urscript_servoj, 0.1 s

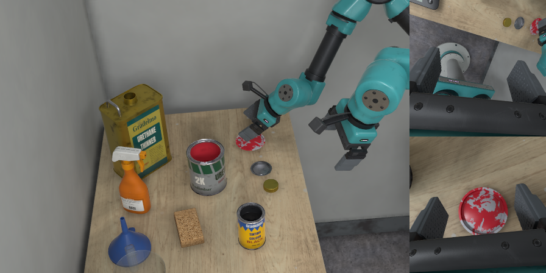R joints 0 36 120 -141 30 -46, 694 -188 70, 72 -8 -69, -11 -99 0, 94. L joints -18 -3 107 -17 60 -141, 479 271 391, 36 -18 -92, 25 -93 28, 94. Camera 612 1257 1259, 11 -75 -65, -99 -9 -8
servoj([-0.0069, 0.6246, 2.0861, -2.4601, 0.5285, -0.7974]) # right
rq_move(0) # right
servoj([-0.3215, -0.0524, 1.8637, -0.2938, 1.0418, -2.4654]) # left
rq_move(0) # left

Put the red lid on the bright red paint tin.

servoj([0.0153, 0.6687, 2.0871, -2.5368, 0.5603, -0.7310]) # right
